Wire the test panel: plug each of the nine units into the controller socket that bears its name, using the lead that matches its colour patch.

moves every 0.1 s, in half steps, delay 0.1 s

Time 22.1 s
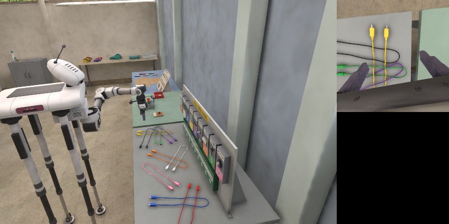C525 R436687634500600500470500596110e350640661

hold
R500488500498500505500
R500470500496500513500
R499444498493500526500
R497424499490500537500
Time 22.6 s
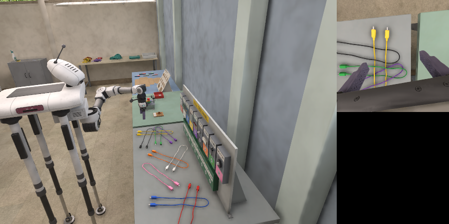C525 R436683634494600498470500595110e352639660

R497414499487500545500
R497416499486500546500e571428454
R499426498489500540500e553394432
R499452498494500523500e525414444
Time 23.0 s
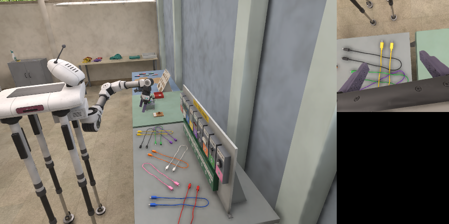C525 R435666634464593489470500596110e366629655

Re508464473
R499500503
hold
hold
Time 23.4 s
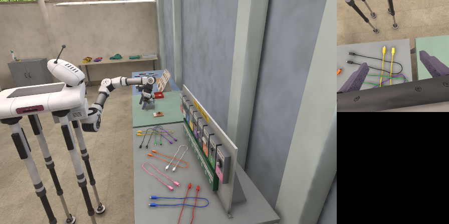C525 R435662634458590487470500596110e370618647

hold
hold
B500497500
B501492500
B502485500
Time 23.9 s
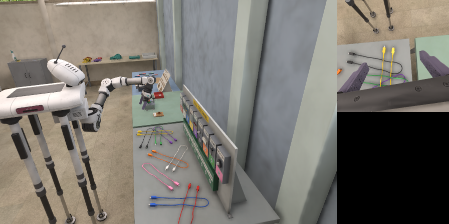C525 R435662633458590487470500596110e370618647

B503479500
B504474500
B504469500
B505465500
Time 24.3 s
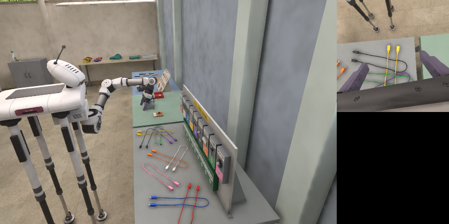C525 R439662626458590487470500596110e373618640

B505461500
B506459501
B506457501
B506456500
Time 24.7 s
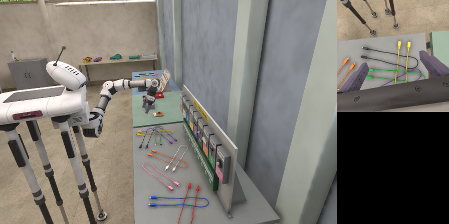C525 R445662612458590487470500596110e380618626

B506455500
B506456500
B506458500
B505460500
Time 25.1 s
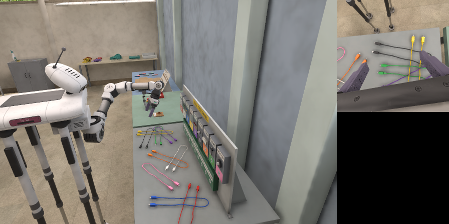C525 R453662596458590487470500595110e387618610

B505463500
B504468501
B504473500
B503478500
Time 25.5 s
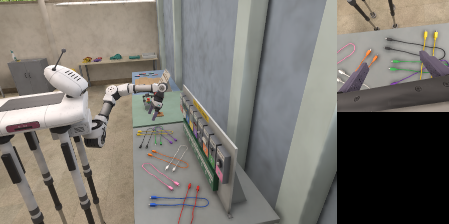C525 R460662582458590487470500595110e394618596

B502483500
B501489500
hold
hold
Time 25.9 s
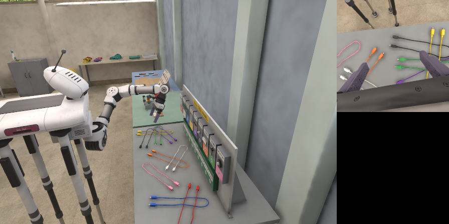C525 R463662575458590487470500595110e397618589

hold
R503502489502492495490e493502504
R510504472504482487460e485510510
R519514445511474474460e475524522
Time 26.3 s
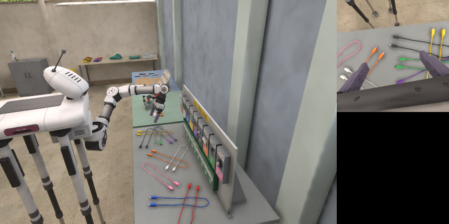C525 R463662574460591487469500595110e397618589

R528522420516470462460e477538530
R534530401518458466460e499546528
R537532393514444475464e527542517
R537534393507436487500e547532505
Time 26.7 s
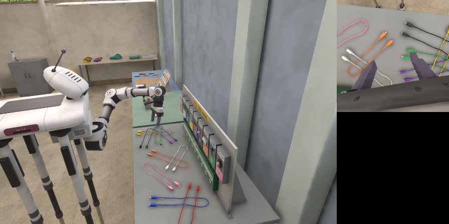C525 R468666560483598490448499586066e394624594

R532530397503434496490e558530499
R531530403498434501500e563534496
R531528407495432503500e559528492
R530528410490432503500e554526490
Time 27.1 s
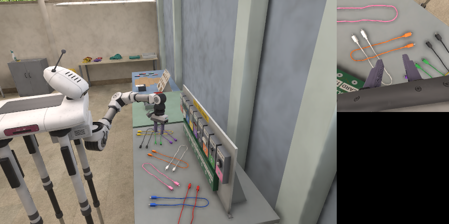C525 R474672541492599489419499559042e405631594

R528526411490434503500e550522488
R528526411488434502500e545530492
R529526413487434500500e542528489
R528526411483434498500e534514487
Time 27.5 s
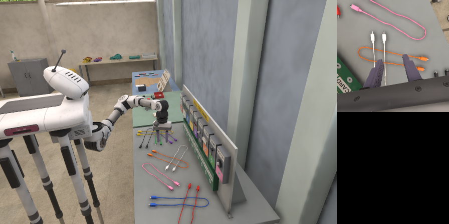C525 R481678521498598480401500510042e416636592

R529528408482436496500
R531528407478438493500
R532528406475440491500e528518490
R534528405467444484500e527532495
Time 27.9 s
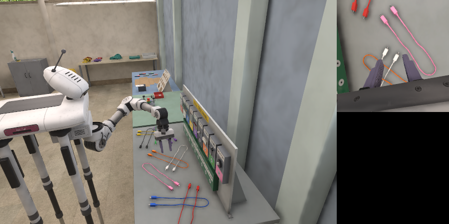C525 R488684502511595470406500466042e422636588

R534530405460452476500e518530500
R532536414459462469500e512522501
R527542423461472468500e515528499
R519546445472482476500e517530498
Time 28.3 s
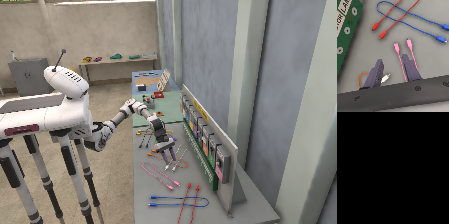C525 R495690483537582456423500436042e427642587

R510544472486488487500e517532498
R504528491e512524498
R502512499499498498500e504512500
Re498500501
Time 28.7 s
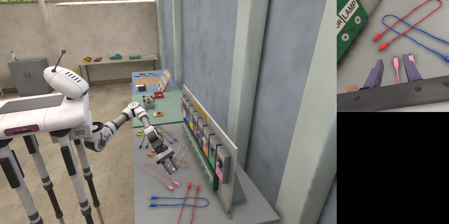C525 R497699475550571450430500429042e431647587

hold
R500502500500500500483
R504518498
R507536496500502500500
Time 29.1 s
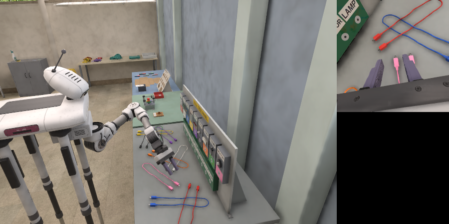C525 R497699476550571450430500429042e430648587

R511550494500504500500
R511554494500504500500
R509552495
R507546496500502500500
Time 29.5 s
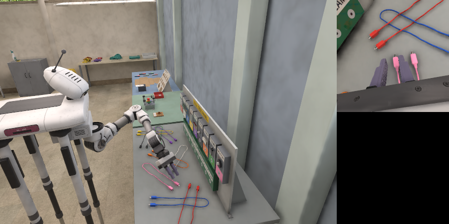C525 R499708475549571449428500430025e433654586

R504538498
R501530497e508516494
R501518497
hold
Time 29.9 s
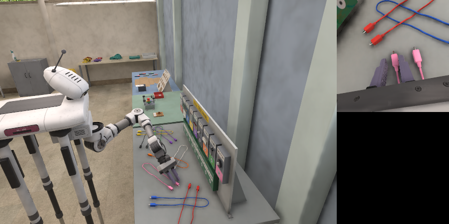C525 R500716474549571449428500431025e435659586

hold
R498500501500500500475
hold
hold
hold
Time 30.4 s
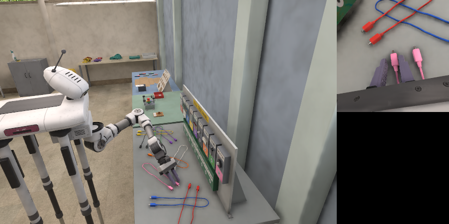C525 R500717474549570449428500431019e435660586

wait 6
R502500499
hold
R502500499
hold
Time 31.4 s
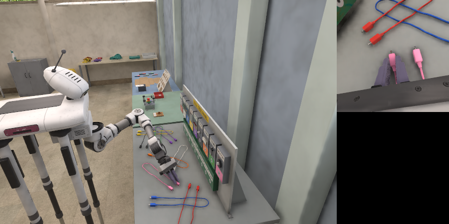C525 R500717474549571449428500431013e435660586

hold
R496478505
R489452510
R484428517500498500500
R479420525500496500500
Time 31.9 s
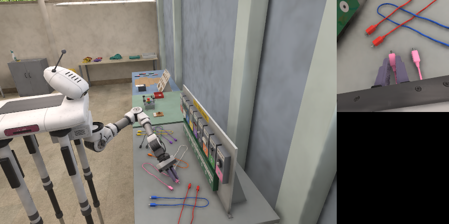C525 R499711475549571449428500431013e434656586

R472414528499492498500e452440521
R467412535499486498500
R459410542499480498500
R454412546497478499500
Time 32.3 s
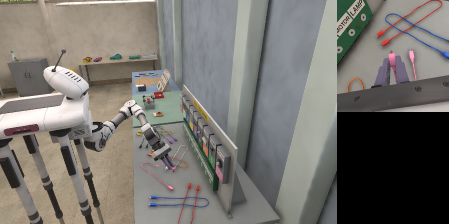C525 R493693482553570453433500425013e424645590

R451412548496476497500
R450412551496474497500e428486526
R449412554499472498500e433492524
R449412554499472498500e431484518
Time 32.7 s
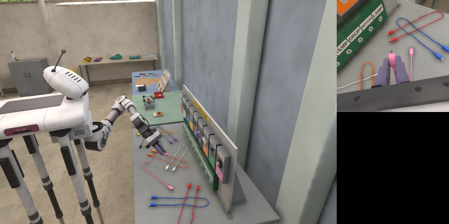C525 R482675492562568462448500415013e409637595

R451410553498472496500
R450408551497474495500
R455406548497474495500
R458404545496476493500
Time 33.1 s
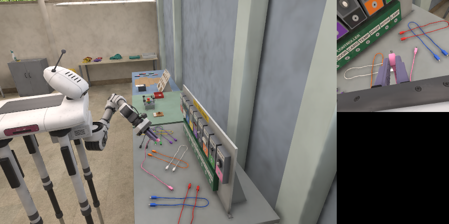C525 R472657502570566474465500406013e394633598

R461400543495476491500
R465396541495478487500
R468394537496478484500
R472394533498480483500
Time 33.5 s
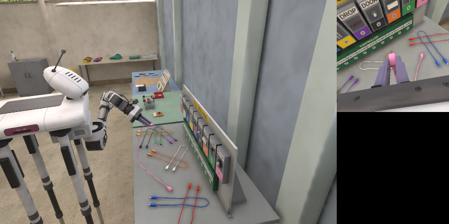C525 R464637510579560484480500402013e381629598

R475392529497480481500
R479390525496482479500e493482490
R482390523497484477500e514486493
R487390518498486474500e530488493
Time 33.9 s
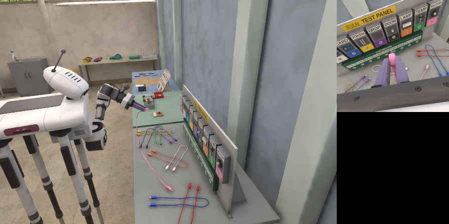C525 R459614516587548494494500400013e374624595

R490388514499486471500e528480488
R490388512500486470500e533478485
R496388509502488470500e532474483
R499388507501490468500e523472479
